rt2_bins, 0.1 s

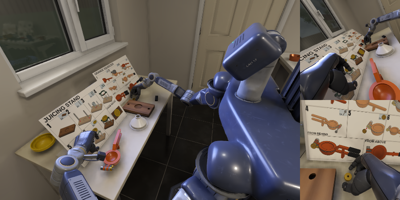R 659 -414 18, 17 47 -87, 94 -35 0, 25, tips 15 19 125, 15 75 125, 6 43 74, -10 40 66, -21 39 59. L 576 120 122, 13 -50 -86, -44 75 -50, 19, tips 16 -23 124, 15 -70 126, 6 -44 74, -10 -40 66, -21 -39 60. Base. Camera 165 449 671, 31 -76 -57, -93 -36 -3

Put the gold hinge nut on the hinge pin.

0 128 128 127 128 128 128 190 128 128 128 128 128 128 128 128 128 128 128 128 128 128 128 128 128 128 128 128 128 205 128 128 128 128 128 128 128 128 128 128 128 128 128 128 128 128 128 128
